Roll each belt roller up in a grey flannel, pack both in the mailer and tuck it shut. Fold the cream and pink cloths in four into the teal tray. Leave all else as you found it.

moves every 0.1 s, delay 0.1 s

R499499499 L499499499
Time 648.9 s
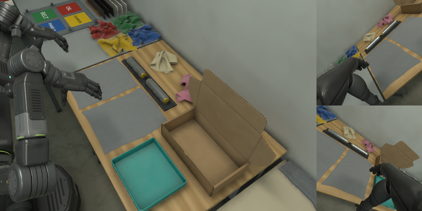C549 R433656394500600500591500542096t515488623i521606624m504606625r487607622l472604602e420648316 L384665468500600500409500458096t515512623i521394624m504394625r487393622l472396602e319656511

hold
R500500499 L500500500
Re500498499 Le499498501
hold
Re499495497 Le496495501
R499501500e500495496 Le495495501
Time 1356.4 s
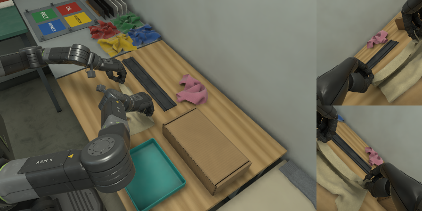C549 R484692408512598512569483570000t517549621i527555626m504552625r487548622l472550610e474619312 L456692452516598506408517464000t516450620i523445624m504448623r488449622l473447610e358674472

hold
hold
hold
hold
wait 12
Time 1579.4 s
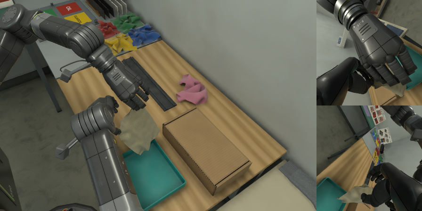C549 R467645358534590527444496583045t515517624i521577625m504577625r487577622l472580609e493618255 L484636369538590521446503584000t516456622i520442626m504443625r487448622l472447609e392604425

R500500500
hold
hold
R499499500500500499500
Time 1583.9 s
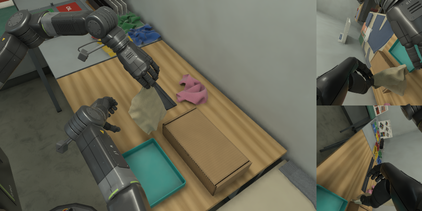C549 R463661372545585528451497587055t515512624i521582625m504582625r487582622l472584609e494619271 L491636391539590522447503584000t516456622i520442626m504443625r487448622l472447609e392611428

hold
hold
hold
hold
hold
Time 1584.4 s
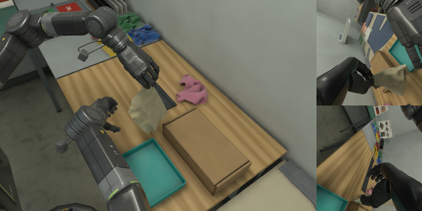C549 R463661372545585528451497587055t515512624i521582625m504582625r487582622l472584609e494619271 L491636391539590522447503584000t516456622i520442626m504443625r487448622l472447609e392611428

hold
B500503500
B500512500
B501525500
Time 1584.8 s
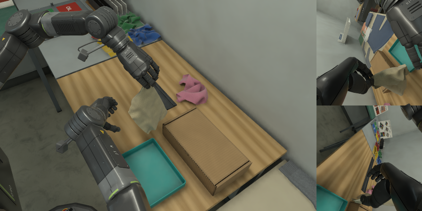C549 R462661373545585528451497587055t515512624i521582625m504582625r487582622l472584609e493619273 L491636392539590522447502584000t516456622i520442626m504443625r487448622l472447609e391611430

B501538500
B501547500
B501554500
B501556500
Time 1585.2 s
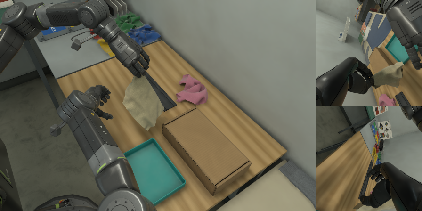C549 R451661391545585528451497587055t515512624i521582625m504582625r487582622l472584609e483619290 L480636410539590522447503584000t516456622i520442626m504443625r487448622l472447609e380611447

B501553500
B501546500
L501498496500500500500 B501537500
B501525500
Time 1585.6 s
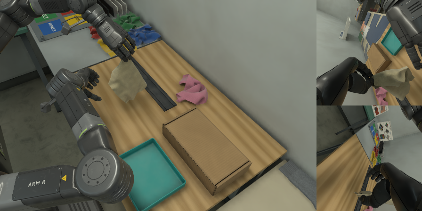C549 R440661408545585528451498587055t515512624i521582625m504582625r487582622l472584609e472619307 L468636428539590521447503584000t516456622i520442626m504443625r487448622l472447609e370611464

B501511500
hold
hold
hold
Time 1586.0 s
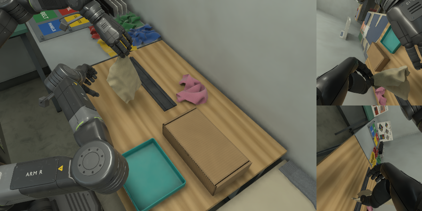C549 R440661409545585528451497587055t515512624i521582625m504582625r487582622l472584609e471619308 L468636429539590521447503585000t516456622i520442626m504443625r487448622l472447609e369611466

hold
hold
hold
hold
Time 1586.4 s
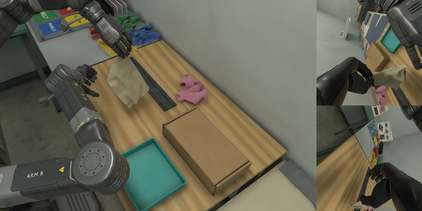C549 R439661410545585528451497587055t515512624i521582625m504582625r487582622l472584609e471619309 L467635430539590521447503584000t516456622i520442626m504443625r487448622l472447609e368611466

hold
hold
hold
hold
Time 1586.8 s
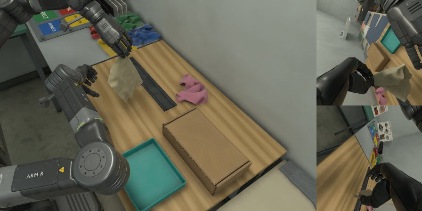C549 R440661410545585528451497587055t515512624i521582625m504582625r487582622l472584609e471619309 L468636429539590521447503584000t516456622i520442626m504443625r487448622l472447609e368611466

hold
hold
hold
hold
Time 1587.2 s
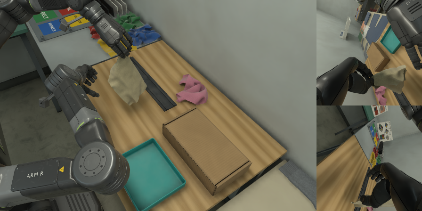C549 R440661410545585528451497587055t515512624i521582625m504582625r487582622l472584609e471619309 L468636429539590521447503584000t516456622i520442626m504443625r487448622l472447609e368611466

hold
hold
hold
hold
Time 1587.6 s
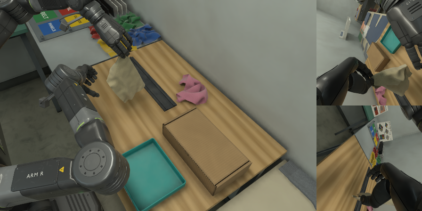C549 R440661410545585528451497587055t515512624i521582625m504582625r487582622l472584609e471619309 L468635429539590521447503584000t516456622i520442626m504443625r487448622l472447609e368611466

hold
hold
hold
hold
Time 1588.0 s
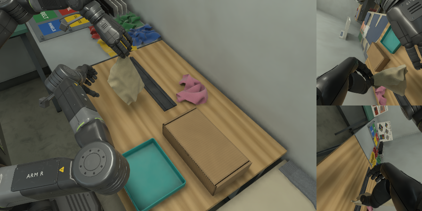C549 R440661410545585528451497587055t515512624i521582625m504582625r487582622l472584609e471619309 L468635429539590521447503584000t516456622i520442626m504443625r487448622l472447609e368611466

hold
hold
hold
hold
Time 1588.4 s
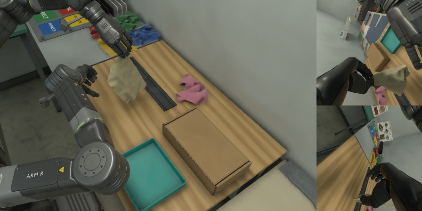C549 R440661410545585528451497587055t515512624i521582625m504582625r487582622l472584609e471619309 L468635429539590521447503584000t516456622i520442626m504443625r487448622l472447609e368611466

hold
hold
hold
hold
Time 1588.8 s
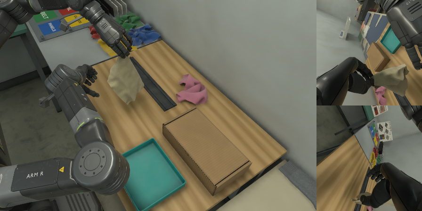C549 R440661410545585528451497587055t515512624i521582625m504582625r487582622l472584609e471619309 L468635429539590521447503584000t516456622i520442626m504443625r487448622l472447609e368611466

hold
hold
hold
hold
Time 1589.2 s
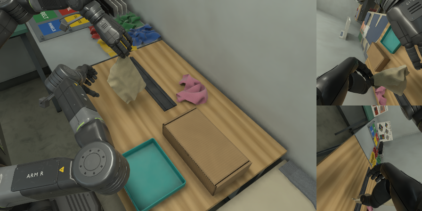C549 R440661410545585528451497587055t515512624i521582625m504582625r487582622l472584609e471619309 L468635429539590521447503584000t516456622i520442626m504443625r487448622l472447609e368611466

hold
hold
hold
hold
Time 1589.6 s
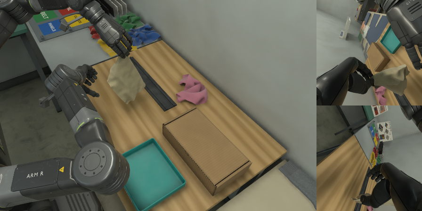C549 R440661410545585528451497587055t515512624i521582625m504582625r487582622l472584609e471619309 L468635429539590521447503584000t516456622i520442626m504443625r487448622l472447609e368611466

hold
hold
hold
R499500499502499496500t500502500i500499500m500499500r500499500l501498500 L498495499
R500502499504499493500t500507500i500496500m500498500r500497500l501496500 L497490499
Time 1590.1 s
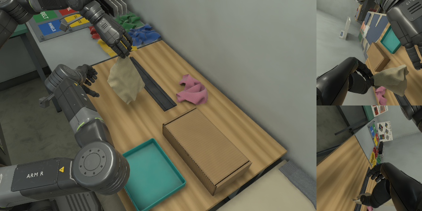C549 R440661410547584529451497587055t515512624i521582625m504582625r487582622l472584609e471619309 L468635429539590521447503584000t516456622i520442626m504443625r487448622l472447609e368611466

R501505498506499489500t500501500i500499500m500499500 L496486498
R502506498508498487500t500508499i500496500m500497500r500496500l500496500 L495484498
R501506498509497485500t500501500i500498500r500498500l500499500 L495482498
R502506498509498484500t500503500m500499500r500496500l500497500 L496481498
